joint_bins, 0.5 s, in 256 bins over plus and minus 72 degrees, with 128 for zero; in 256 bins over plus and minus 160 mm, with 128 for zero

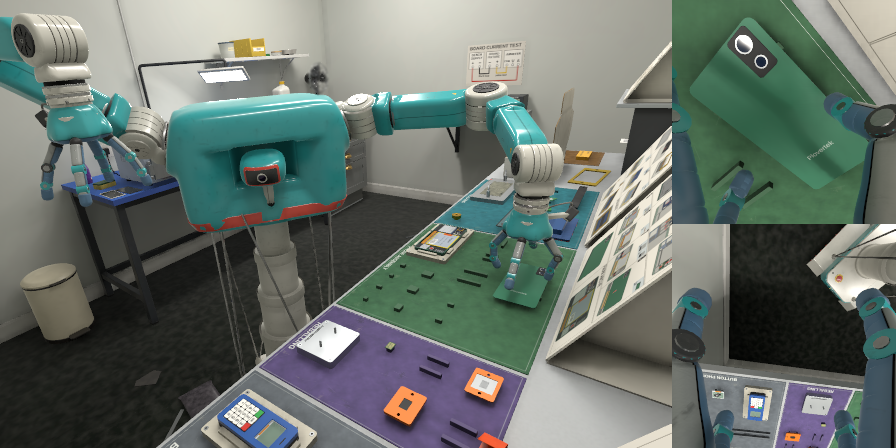R joints 145 80 -123 114 -52 83 136, 371 -296 288, 1 0 -100, 0 100 0, 126, tips 0 -73 123, 72 0 123, 0 72 123, -72 0 123. L joints 75 72 -82 81 -82 76 60, 512 433 40, 0 -1 -100, 80 59 -1, 79, tips 0 47 123, 95 0 110, 0 -45 123, -97 0 108. Torso joints 423. Base. Camera 1065 -90 447, -89 24 -39, 29 95 -7

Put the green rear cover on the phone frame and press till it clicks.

128 128 128 128 128 128 128 255 128 128 128 128 128 128 128 128 128 128 128 128 127 126 128 125 128 128 126 161 128 128 128 128 128 127 128 128 128 128 128 129 128 128 128 128
